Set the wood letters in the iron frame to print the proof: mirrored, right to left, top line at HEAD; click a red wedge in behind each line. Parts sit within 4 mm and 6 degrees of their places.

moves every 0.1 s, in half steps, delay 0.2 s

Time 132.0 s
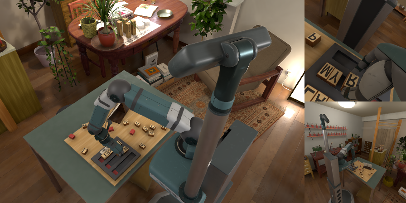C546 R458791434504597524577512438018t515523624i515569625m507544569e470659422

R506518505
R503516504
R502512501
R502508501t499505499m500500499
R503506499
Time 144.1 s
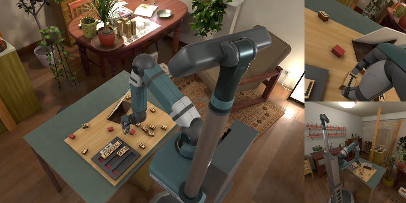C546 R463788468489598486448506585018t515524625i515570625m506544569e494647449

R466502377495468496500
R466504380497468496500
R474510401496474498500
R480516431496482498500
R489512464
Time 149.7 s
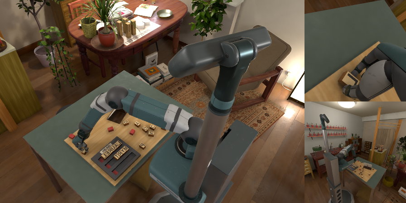C546 R405799441526596488411529536011t515528624i515564626m507544574e467669423

R500470500t500505499m500500497
R503446504496508498500
R516446517486540498500
R529462532476572495500
R537482540471592495500
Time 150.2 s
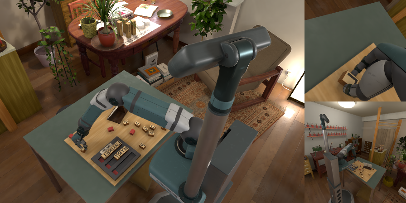C546 R406792441526595484414530541010t515530624i516565626m507544569e469664423

R538494540471600495500
R543502540472602493500
R544502539475602492500
R545502537477604491500
R544502534480604491500
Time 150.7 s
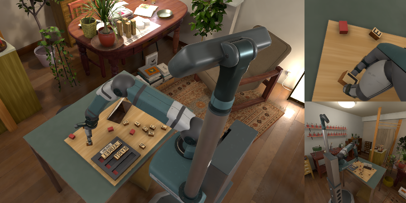C546 R414788449498586448474549583010t515530624i516565626m507544569e474659430

R543506531483602490500
R540512528485596489500
R530526521491572491500
R518538513495544493500
R506544505497520496500
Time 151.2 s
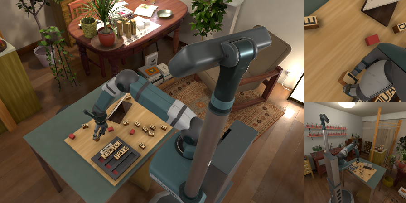C546 R424790458458579456550561562010t515530624i516565626m507544569e477657435

R502540501
R500526500
hold
hold
hold
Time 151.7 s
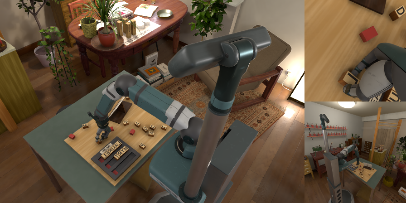C546 R425799459454580461559560553010t515529624i516564626m507544569e475665437

R500500500500502500500t501503499i500496499m500500499
Rt500501500i500499500m500500499
R500498500t500499500i500501500m500500501
Rt500497500i500503500m500500501
R500496500t500495500i500505500
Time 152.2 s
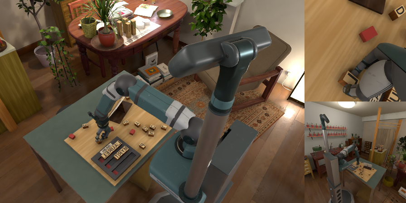C546 R425799459454580461560560553011t515529624i515565626m507544568e475665437

R500490500t500495500i500505500m500500502
R500468500501496503500m500499503
R502448501504486506500t501496500i500504500m500499503
R501452503513460515500t501493500i500507500m499500502
R501470503523432522500m499500502
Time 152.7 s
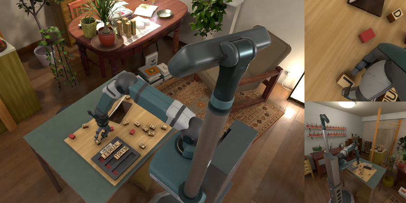C546 R425794459454579461557561555019t515523624i515571626m507543572e476662437

R499486502533416524500t500496500
R499494502540414523500m500500501
R498496499546414520500
R499498497550416515500
R498500495555418511500
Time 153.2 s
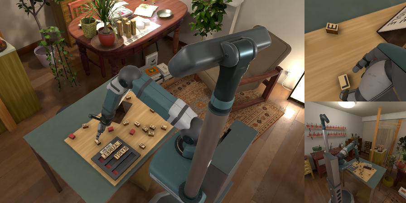C546 R426788460467583456497546589028t515517624i515577626m506543574e480653437

R499504493556424509500
R499514493546442506500
R499524493531464504500
R499518497517482501500
hold
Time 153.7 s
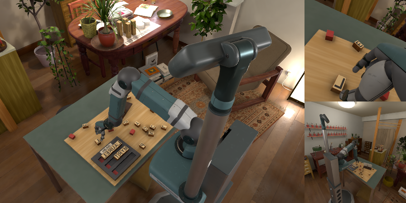C546 R426790460482596481438504578028t515517624i515577626m506543574e479654436

hold
R501500498
hold
hold
R491512496500498500500
R482524491500496500500t500506500i500494500
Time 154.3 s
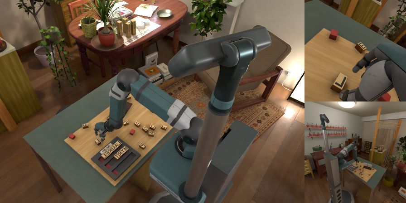C546 R426792459482597484434500575028t515517624i515577626m506543574e478657436

R483530490
R488528492500498500500i500494500
R494518495t500505500i500493500
R498506499t500504500i500493500
Rt499500500i500497499
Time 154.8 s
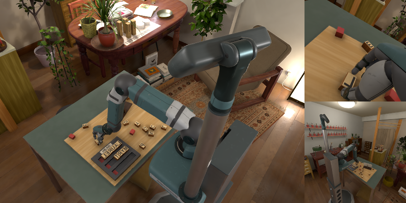C546 R423798457483597484432500573020t515522625i516571626m506543574e475663435

Rt500504499i500495498m500500499
Rm500500497
Rt500506499i500495499
R500496500m500500497
R501472498
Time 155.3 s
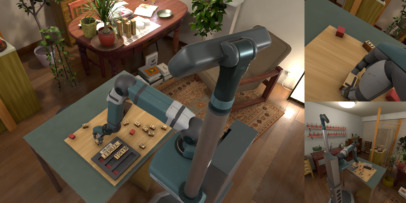C546 R423799457483597484432500573018t515523625i515569625m506543572e475663435

R506448492501498498500m500500498
R529448467500496496500
R551464440496494494500
R565482420495492491500
R574494411495490491500
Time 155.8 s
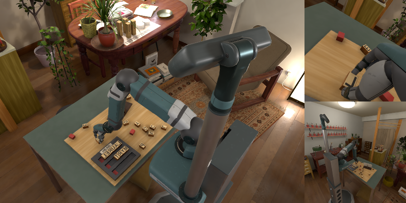C546 R427790453485597483430502572018t515523625i515569625m506543569e477655433

R577500408495488491500
R572504410495488491500
R557512427495490491500
R539516450496492494500
R519512474
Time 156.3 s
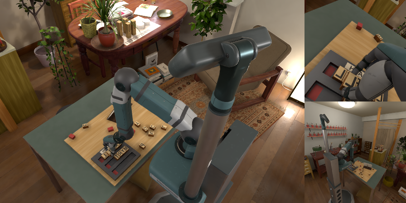C546 R447789430494597479424510565018t515523625i515569625m506543569e477647425

R505504489499498497500
hold
hold
R500510500499500497500
R500518500
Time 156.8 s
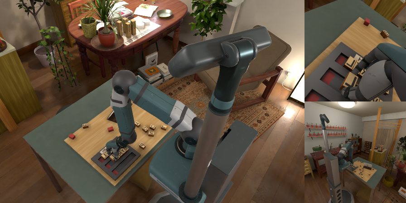C546 R450790425497597477423512562018t515523625i515569625m506543569e475648423

R499520502499500497500
R499518502
R501514503
R501508503
R498504504
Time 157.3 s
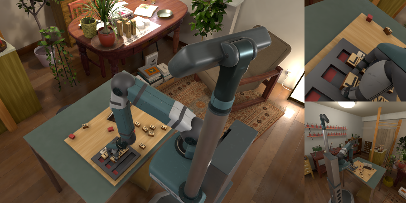C546 R450795425499597477423514562018t515523625i515569625m506543569e474652423

R496502505501500503500
R500506504503502508500
R505510503505502513500
R508510502506502516500
R509508500507500514500
